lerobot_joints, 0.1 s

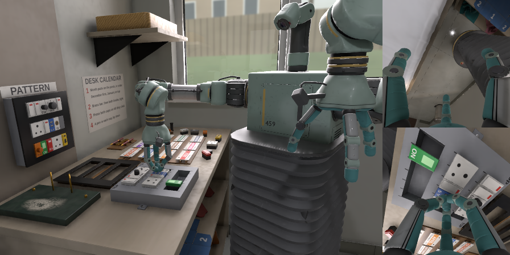R joints 93 60 -89 124 -124 112 -91, 400 -284 71, 0 0 -100, 48 -88 0, 0, tips 0 -5 146, 5 4 146, -5 4 146. L joints 121 50 -92 124 -102 119 -56, 362 220 227, 0 0 -100, 0 -100 0, 142, tips 0 82 147, 71 -41 147, -71 -41 147. Torso joints 242. Base. Camera 860 338 398, -68 -69 -24, -70 71 -3
{"right_j1.pos": 92.7, "right_j2.pos": 60.3, "right_j3.pos": -89.0, "right_j4.pos": 124.0, "right_j5.pos": -123.9, "right_j6.pos": 112.4, "right_j7.pos": -91.4, "right_grip.pos": 0, "right_thumb_x.pos": 0.0, "right_thumb_y.pos": -4.7, "right_thumb_z.pos": 145.7, "right_index_x.pos": 5.2, "right_index_y.pos": 3.5, "right_index_z.pos": 146.0, "right_middle_x.pos": -4.5, "right_middle_y.pos": 3.7, "right_middle_z.pos": 146.2, "left_j1.pos": 121.0, "left_j2.pos": 50.3, "left_j3.pos": -92.5, "left_j4.pos": 123.8, "left_j5.pos": -102.0, "left_j6.pos": 119.2, "left_j7.pos": -55.6, "left_grip.pos": 100, "left_thumb_x.pos": 0.0, "left_thumb_y.pos": 82.0, "left_thumb_z.pos": 146.6, "left_index_x.pos": 71.1, "left_index_y.pos": -41.0, "left_index_z.pos": 146.5, "left_middle_x.pos": -71.1, "left_middle_y.pos": -41.0, "left_middle_z.pos": 146.5, "t1.pos": 242.4, "forward.pos": 0.0, "left.pos": 0.0, "turn_left.pos": 0.0}

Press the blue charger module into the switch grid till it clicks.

{"right_j1.pos": 97.1, "right_j2.pos": 60.3, "right_j3.pos": -87.9, "right_j4.pos": 123.8, "right_j5.pos": -121.6, "right_j6.pos": 116.3, "right_j7.pos": -93.4, "right_grip.pos": 3, "right_thumb_x.pos": 0.0, "right_thumb_y.pos": -12.9, "right_thumb_z.pos": 146.2, "right_index_x.pos": 11.3, "right_index_y.pos": 6.5, "right_index_z.pos": 145.9, "right_middle_x.pos": -10.7, "right_middle_y.pos": 6.6, "right_middle_z.pos": 145.7, "left_j1.pos": 121.2, "left_j2.pos": 50.4, "left_j3.pos": -92.2, "left_j4.pos": 124.3, "left_j5.pos": -101.8, "left_j6.pos": 119.3, "left_j7.pos": -55.3, "left_grip.pos": 100, "left_thumb_x.pos": 0.0, "left_thumb_y.pos": 82.0, "left_thumb_z.pos": 146.6, "left_index_x.pos": 71.1, "left_index_y.pos": -41.1, "left_index_z.pos": 146.5, "left_middle_x.pos": -71.1, "left_middle_y.pos": -41.0, "left_middle_z.pos": 146.5, "t1.pos": 242.8, "forward.pos": 0.2, "left.pos": 0.0, "turn_left.pos": 0.0}
